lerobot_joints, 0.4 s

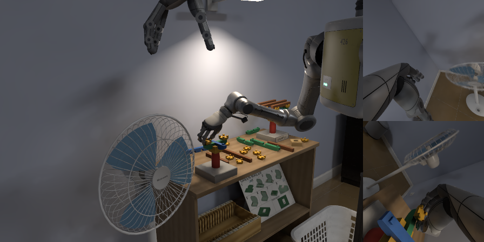R joints -8 31 -6 127 22 -64 -26, 515 -378 193, 35 -32 -88, 77 64 7, 29, tips 15 28 134, 25 73 135, 7 73 135, -11 46 60. L joints -49 136 71 116 92 -63 63, 599 269 630, 0 0 -100, -100 0 0, 104, tips 9 10 133, 25 -112 135, 6 -113 135, -11 -113 131. Torso joints 888. Base. Camera 586 893 629, 3 -97 -26, -100 -2 -5
{"right_j1.pos": -8.0, "right_j2.pos": 31.2, "right_j3.pos": -6.1, "right_j4.pos": 127.3, "right_j5.pos": 21.7, "right_j6.pos": -63.6, "right_j7.pos": -25.7, "right_grip.pos": 28, "right_thumb_x.pos": 14.8, "right_thumb_y.pos": 27.8, "right_thumb_z.pos": 134.0, "right_index_x.pos": 25.3, "right_index_y.pos": 73.3, "right_index_z.pos": 135.1, "right_middle_x.pos": 7.0, "right_middle_y.pos": 73.3, "right_middle_z.pos": 134.9, "right_ring_x.pos": -10.8, "right_ring_y.pos": 46.2, "right_ring_z.pos": 60.1, "left_j1.pos": -49.2, "left_j2.pos": 136.4, "left_j3.pos": 70.6, "left_j4.pos": 115.7, "left_j5.pos": 92.0, "left_j6.pos": -62.9, "left_j7.pos": 63.1, "left_grip.pos": 100, "left_thumb_x.pos": 8.8, "left_thumb_y.pos": 9.9, "left_thumb_z.pos": 133.1, "left_index_x.pos": 24.9, "left_index_y.pos": -112.5, "left_index_z.pos": 134.8, "left_middle_x.pos": 6.5, "left_middle_y.pos": -112.6, "left_middle_z.pos": 135.3, "left_ring_x.pos": -11.3, "left_ring_y.pos": -113.3, "left_ring_z.pos": 131.3, "t1.pos": 887.8, "forward.pos": 0.0, "left.pos": 0.0, "turn_left.pos": 0.0}

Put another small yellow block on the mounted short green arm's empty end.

{"right_j1.pos": -8.2, "right_j2.pos": 31.0, "right_j3.pos": -6.3, "right_j4.pos": 126.8, "right_j5.pos": 21.5, "right_j6.pos": -63.0, "right_j7.pos": -25.9, "right_grip.pos": 13, "right_thumb_x.pos": 13.8, "right_thumb_y.pos": 42.8, "right_thumb_z.pos": 130.0, "right_index_x.pos": 24.4, "right_index_y.pos": 66.2, "right_index_z.pos": 133.3, "right_middle_x.pos": 6.4, "right_middle_y.pos": 67.3, "right_middle_z.pos": 132.8, "right_ring_x.pos": -10.8, "right_ring_y.pos": 45.5, "right_ring_z.pos": 60.7, "left_j1.pos": -49.2, "left_j2.pos": 136.4, "left_j3.pos": 70.6, "left_j4.pos": 115.7, "left_j5.pos": 92.0, "left_j6.pos": -62.9, "left_j7.pos": 63.1, "left_grip.pos": 100, "left_thumb_x.pos": 8.8, "left_thumb_y.pos": 9.9, "left_thumb_z.pos": 133.1, "left_index_x.pos": 24.9, "left_index_y.pos": -112.5, "left_index_z.pos": 134.8, "left_middle_x.pos": 6.5, "left_middle_y.pos": -112.6, "left_middle_z.pos": 135.3, "left_ring_x.pos": -11.3, "left_ring_y.pos": -113.3, "left_ring_z.pos": 131.3, "t1.pos": 887.8, "forward.pos": 0.0, "left.pos": -0.1, "turn_left.pos": 0.0}
